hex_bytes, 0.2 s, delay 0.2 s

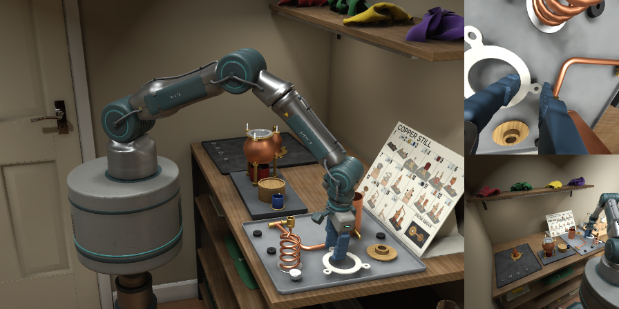R 266 783 1317, -5 97 25, -22 -25 94, 39. Base. Camera 825, -1 36 93, 100 2 0

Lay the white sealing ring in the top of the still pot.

8098AC6E67FE8037F2A1A800800800
